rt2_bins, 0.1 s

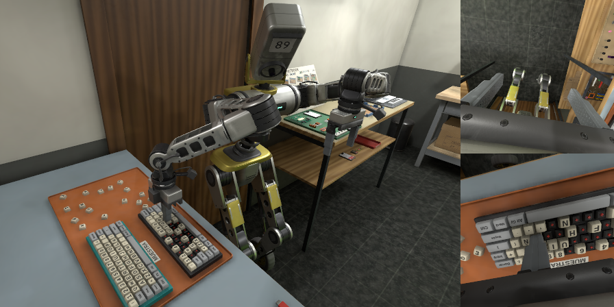R 198 -490 44, 1 -1 -100, 99 13 0, 0. L 398 15 242, 0 0 -100, 0 -100 0, 110. Base. Camera 822 -720 619, -71 52 -47, 57 82 4

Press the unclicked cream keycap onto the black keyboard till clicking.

0 128 128 131 128 128 128 255 128 128 128 128 128 128 0 128 128 128
